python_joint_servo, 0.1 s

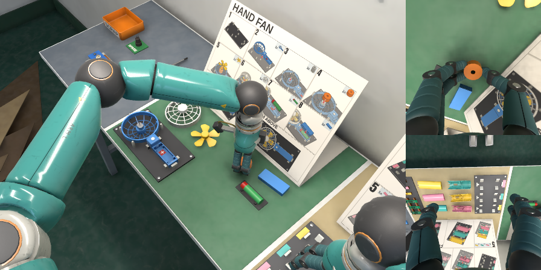R joints 125 65 -70 114 112 -96 -11, 423 -118 214, 0 0 -100, 0 100 0, 126, tips 0 -75 146, 12 74 147, -12 74 147. L joints 112 62 -95 82 -79 73 70, 590 237 19, 0 0 -100, 88 47 0, 24, tips 0 22 145, 12 -19 147, -12 -19 146. Torso joints 395. Base. Camera 190 -123 814, 37 49 -79, 76 -65 -5
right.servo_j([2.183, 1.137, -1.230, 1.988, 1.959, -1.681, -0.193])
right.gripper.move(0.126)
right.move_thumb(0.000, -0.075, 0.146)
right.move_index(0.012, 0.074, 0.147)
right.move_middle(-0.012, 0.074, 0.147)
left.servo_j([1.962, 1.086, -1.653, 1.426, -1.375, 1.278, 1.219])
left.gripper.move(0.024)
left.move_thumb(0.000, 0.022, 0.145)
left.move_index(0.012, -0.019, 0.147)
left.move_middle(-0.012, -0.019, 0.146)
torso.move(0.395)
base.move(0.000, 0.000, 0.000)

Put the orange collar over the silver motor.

left.servo_j([1.968, 1.098, -1.651, 1.436, -1.372, 1.285, 1.227])
left.gripper.move(0.009)
left.move_thumb(0.000, 0.010, 0.141)
left.move_index(0.012, -0.010, 0.144)
left.move_middle(-0.012, -0.011, 0.144)
